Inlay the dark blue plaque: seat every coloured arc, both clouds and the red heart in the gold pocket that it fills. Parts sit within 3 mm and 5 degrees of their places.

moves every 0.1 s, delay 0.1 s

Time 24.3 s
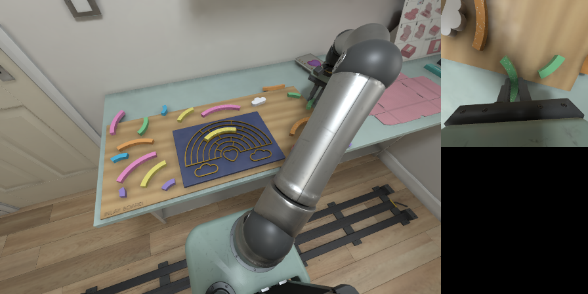C555 R599628399491599491440502580016e566547326 E483555

R479482489500497499500
R466487482501495499500
R457492476501494500500
R451495473501493499500
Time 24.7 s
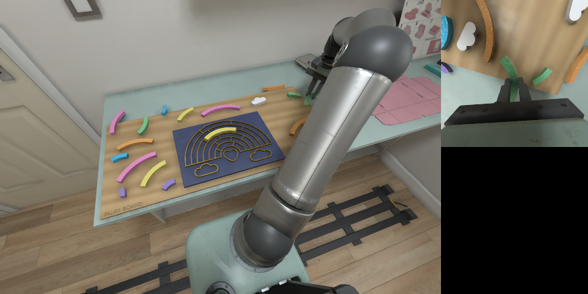C555 R590619395493599491436502577016e559538320 E483555

R448498472501493499500e475475468
R447499471501493499500
R449500471501493499500
R447500472501492500500
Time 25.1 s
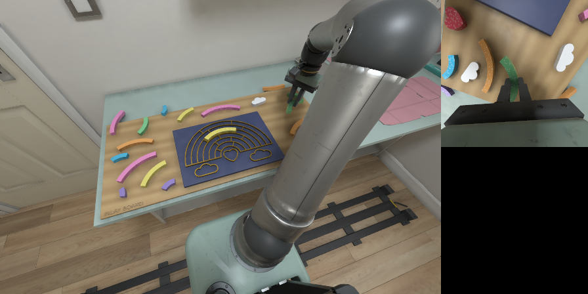C555 R567618382495600493428502570016e547527306 E483555

R448500471501492500500
R448500471501493499500
R447499471501493499500
R447499471501493499500
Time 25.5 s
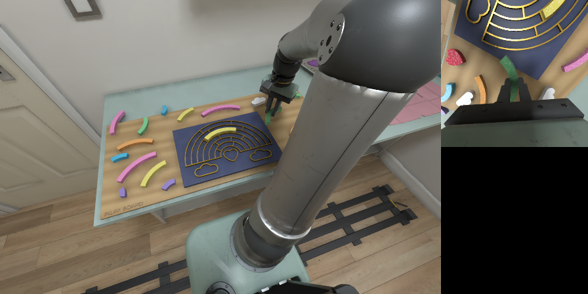C555 R544619370498600495421501561016e535520292 E483555

R448500472501493499500
R448500472501493499500
R447500471500492499500
R447500471500492499500
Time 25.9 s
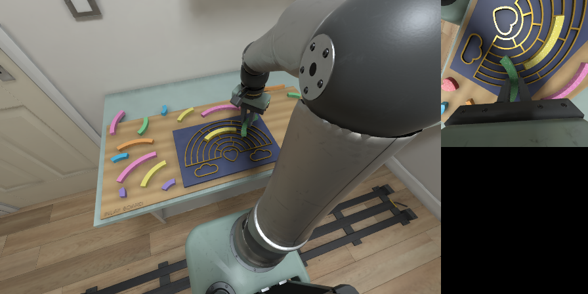C555 R520618357501600497414502552016e526518279 E483555

R449501472501493499500
R455502475501494499500
R462502480500495500500
R473502486500496500500
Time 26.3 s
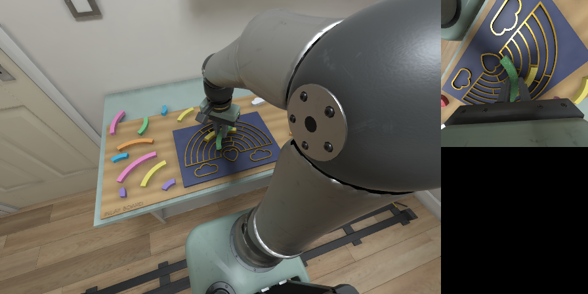C555 R498619345504600498409504542016e522518270 E483555

R483502491
R492501496500499500500
hold
hold
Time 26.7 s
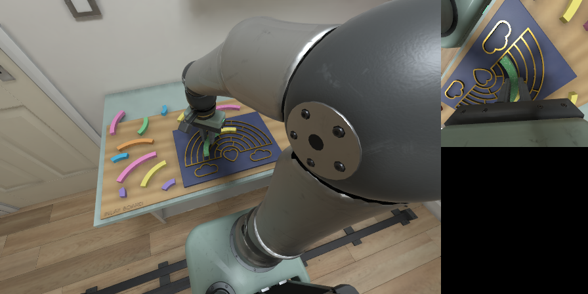C555 R489620340504600499408504538016e521518269 E483555

hold
hold
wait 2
R500507499
R499514498
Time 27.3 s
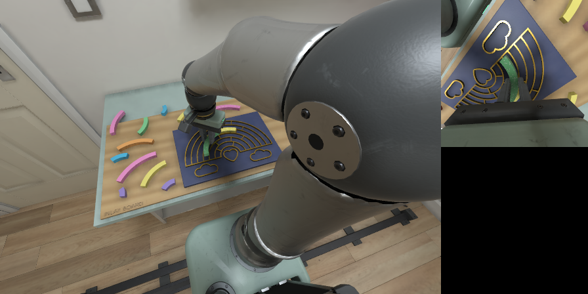C555 R489620340504600499408504538016e521518270 E483555

R499513498
R500509499
R500506500
R500505500
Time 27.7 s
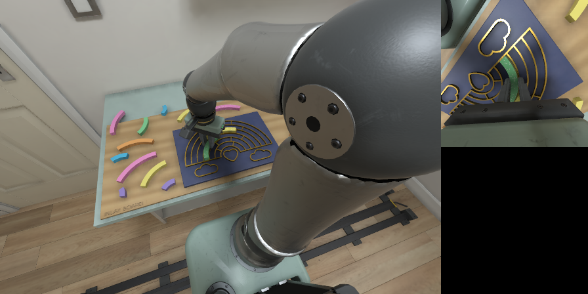C555 R489625340504600499408504538016e521518273 E483555

hold
hold
hold
R500500500500500500510
R500500500500500500507
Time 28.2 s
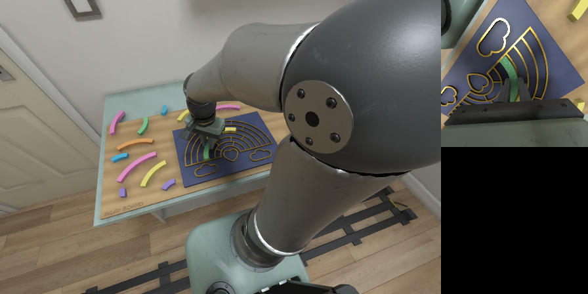C555 R489626340504600499408504538016e521518273 E483555

hold
hold
hold
hold
R500489500
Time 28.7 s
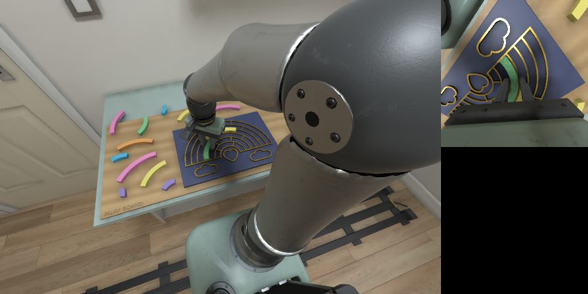C555 R489626340504600499408504538023e521518273 E483555

R499480501500500500515
R492482508499498500500
R484489517498496500500
R474493527497493500500
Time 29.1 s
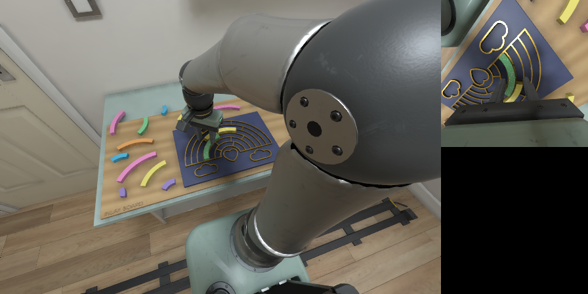C555 R486619342504600498407504536038e521518272 E483555

R466495534496490500500
R462499539495489500500e503515569
R460500541495488500500e500521571
R460500542496488501500e492526566
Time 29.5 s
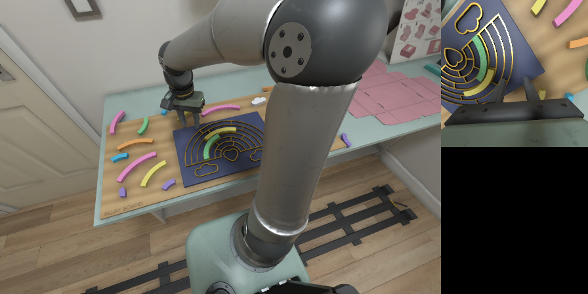C555 R471618358505600492403507521038e523521296 E483555

R459501541496488501500
R459502541496489501500
R460504541496489501500
R465505535496490501500
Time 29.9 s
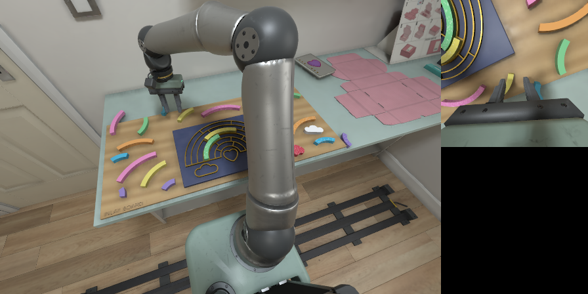C555 R453618377506599485400506503038e516535324 E483555

R471507529497492501500
R480507521498494501500
R488506513499496501500
R494503506
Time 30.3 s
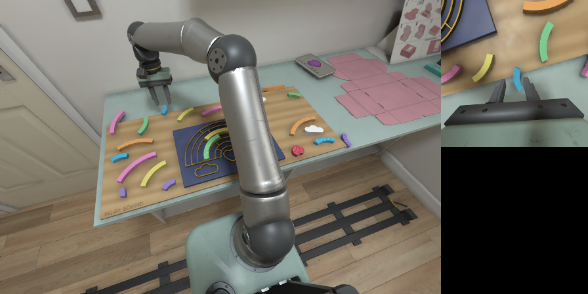C555 R442621388507598481400505492038e505550338 E483555

hold
hold
hold
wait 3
R501509499499500501500
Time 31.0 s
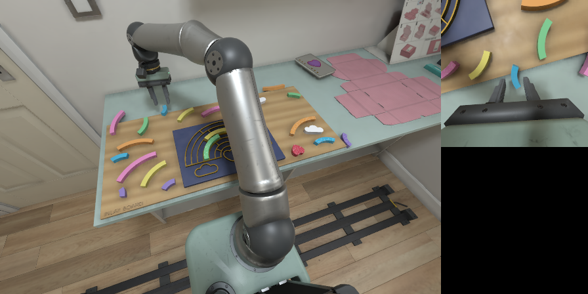C555 R441621389506598481401505491038e504552339 E483555

R502517498
R502517498499500501500
R500512497499500501500e505504504
R500508498
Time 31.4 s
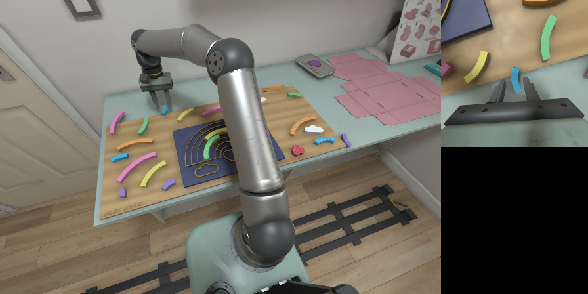C555 R442627388505598480400503491038e505553340 E483555

R500504500
hold
hold
R500500500500500500462
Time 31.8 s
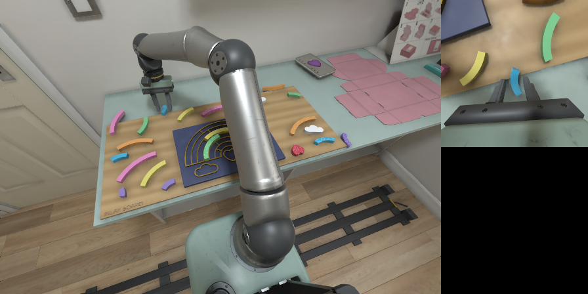C555 R442629388505598480400503491038e506553341 E483555

hold
hold
hold
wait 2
R500487500
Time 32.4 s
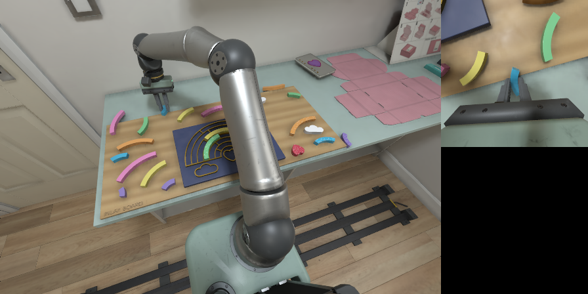C555 R442629388505598480400503491016e506553341 E483555

R501476499500498500500
R505476494500491502500
R511483488500483504500
R518488481501474506500
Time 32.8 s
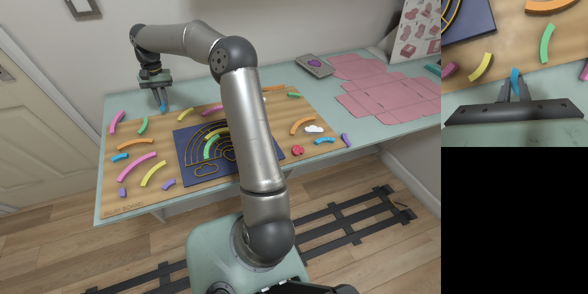C555 R443621387505598480401502485016e507550339 E483555

R523492476501466507500
R526496474501460507500e534478483
R527499473501458507500e535481482
R527500472501458507500e533482479
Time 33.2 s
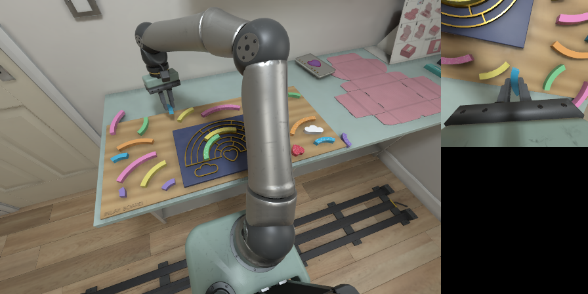C555 R452618377504599484421493439016e519541332 E483555

R527500471501457507500e532483476
R527500472502457506500e530485476
R528499472502457505500e530486475
R528499471502457504500e530488474
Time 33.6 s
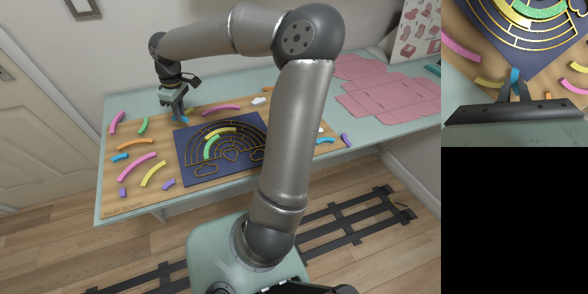C555 R464618364502599489476490403016e534533321 E483555

R527500471502458504500e531492475
R527500472502457504500e534497478
R528500472501457503500e540503484
R528501472502457502500e546510491
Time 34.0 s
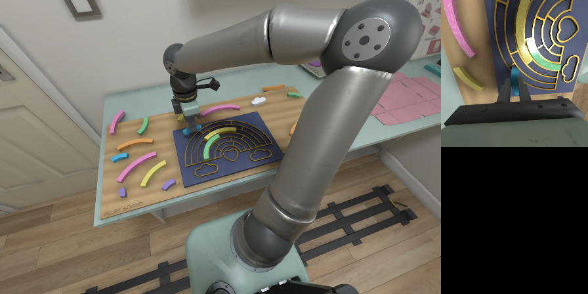C555 R477618351501600494542494409016e548529309 E483555

R527501472502458502500e549517496
R524502475502462502500
R520503480502469501500
R513503486501478500500
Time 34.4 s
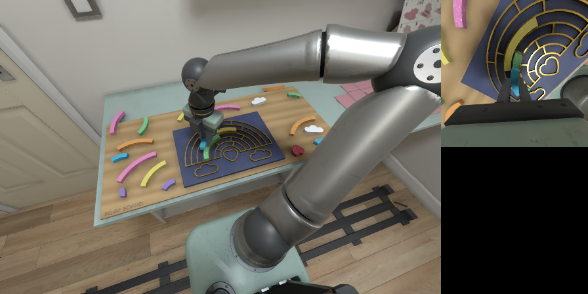C555 R488619339500600499588500452016e569536306 E483555

R508503491500487500500
R504502496500494500500
hold
hold
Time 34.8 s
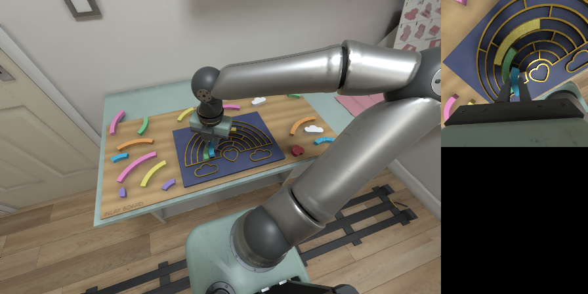C555 R493620335500600500596500473016e577541307 E483555

hold
hold
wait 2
R500506501
R500512503
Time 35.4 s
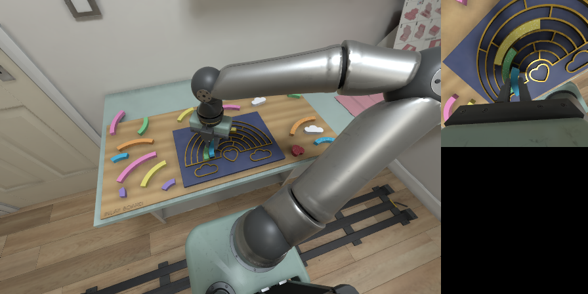C555 R492620335500600500596500473016e577541307 E483555

R500511502
R501506500
R501503500
hold
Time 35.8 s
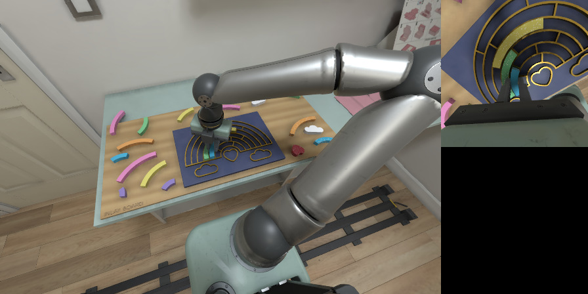C555 R493624335500600500596500473016e576541309 E483555

hold
R500500500500500500510
R500500500500500500507
hold
hold
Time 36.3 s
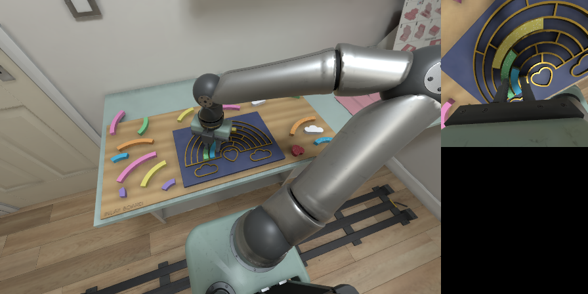C555 R493624335500600500596500473025e576541309 E483555

hold
hold
R500490500
R498480501500502500515
R490485504500509500500
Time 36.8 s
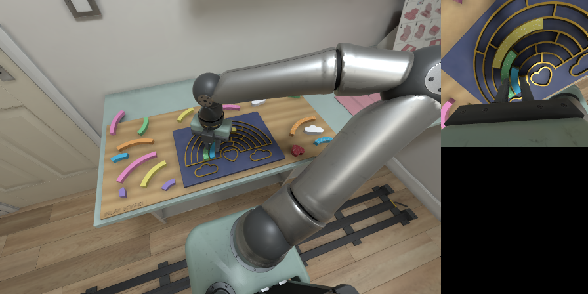C555 R493622335500600500596500473023e576541308 E483555

R479494507500518500500
R466498512500528500500e452472495
R457499515500537500500
R453499516500539500500
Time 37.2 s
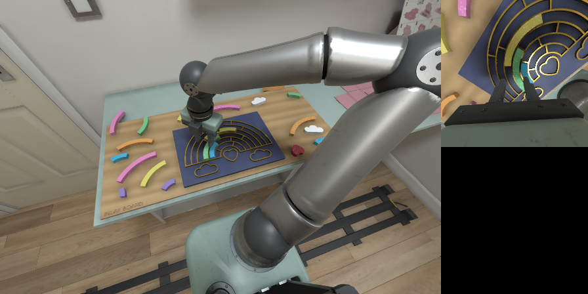C555 R484618339500600500586500448038e564533307 E483555

R454499517500539500500e442486503
R453499518500540501500e456501521
R451500518500542501500e461508529
R449501518500544500500e457510526
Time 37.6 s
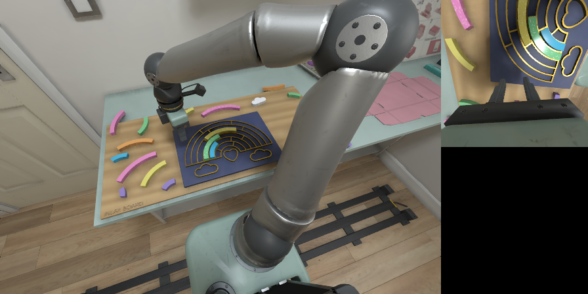C555 R463618346500600500540500408038e539527310 E483555

R447501518501544500500e455512523
R448501519501544500500e455515522
R448501519500545500500e455518521
R447501519500545501500e454520518
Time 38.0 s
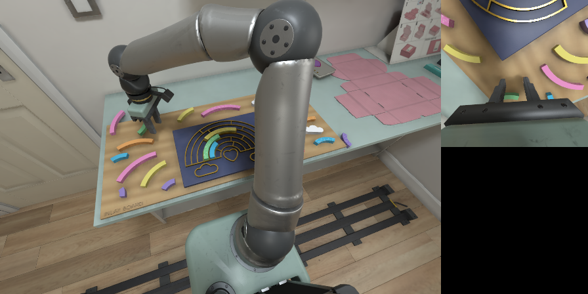C555 R440617355500600500474500404038e519532321 E483555

R447502519500545501500e452523515
R447503518500545500500e450526513
R447504518500545500500e449530510
R452505517501541500500
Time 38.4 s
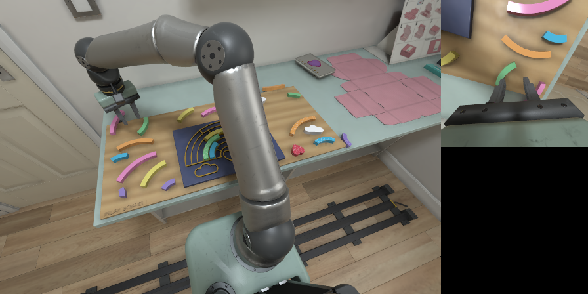C555 R417617363500600500418500443038e498543328 E483555

R458508515501536500500
R469508512500527500500
R479508508500518500500
R489505504500509500500
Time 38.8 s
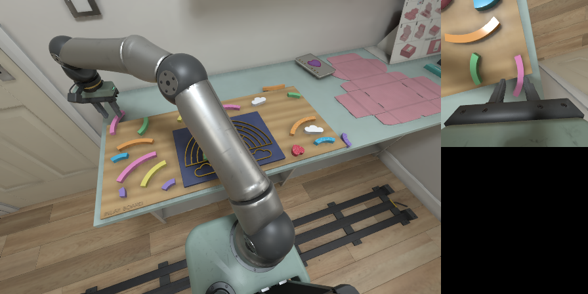C555 R399619370500600500400500494038e479556329 E483555

R496503501500503500500
hold
hold
hold
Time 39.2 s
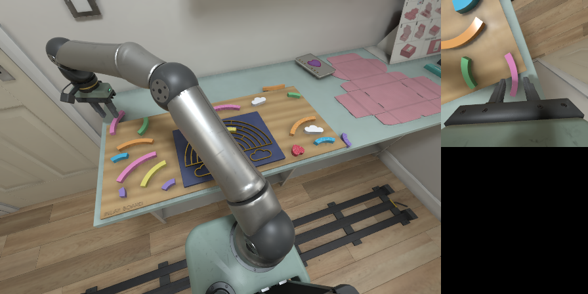C555 R396621371500600500400500503038e475559329 E483555

R500510501
R500519502
R500519502500501500500
R500513501
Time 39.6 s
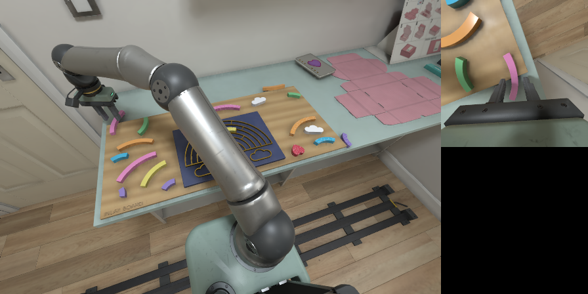C555 R396626371500600500400500503038e476560330 E483555

R500508500
R500505500
hold
hold
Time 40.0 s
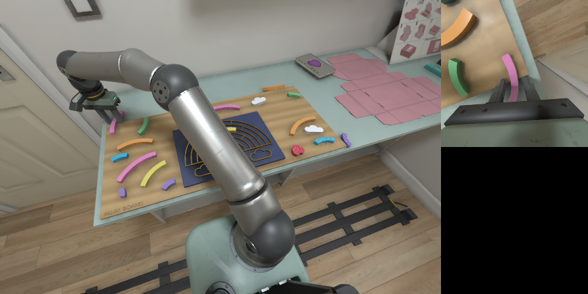C555 R395629372500600500400500504038e475560331 E483555

R500500500500500500462
hold
hold
hold
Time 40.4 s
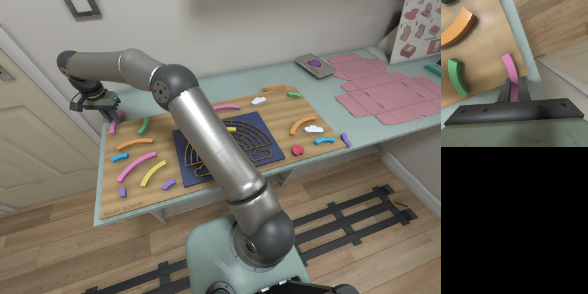C555 R395629372500600500400500504015e475561331 E483555

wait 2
R500487500
R502475500
R512476499500504500500
R525485498500508500500e525477498
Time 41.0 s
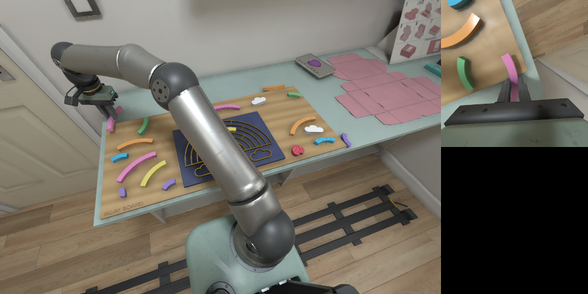C555 R396622372500600500400500504015e476559330 E483555

R540490498500513500500
R551493497500517500500
R557496496500519500500
R560498496499520500500
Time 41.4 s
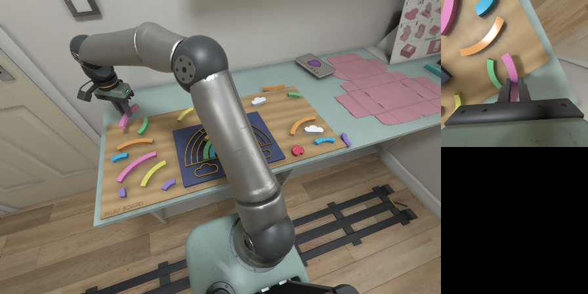C555 R415619370500600501403500526015e490546327 E483555

R562500497499520500500
R562500497500520500500e537474476
R561499496500520499500
R561499497499520499500
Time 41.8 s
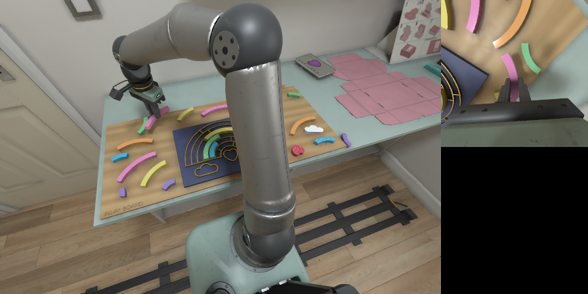C555 R443619368500600501416499555015e508532316 E483555

R561499497499520500500
R562500497500520500500
R561500496500520499500
R560501496500520499500
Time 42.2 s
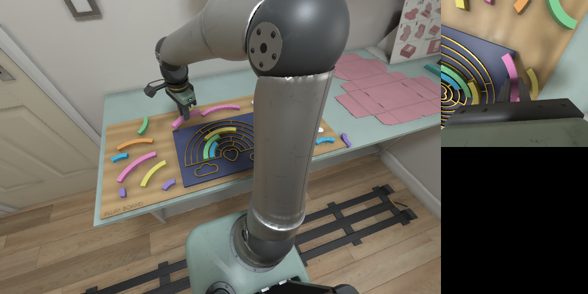C555 R470619367500600500437499578015e519523302 E483555

R553502497500518500500
R544502498500515500500
R531502499499510499500
R519502499499506499500
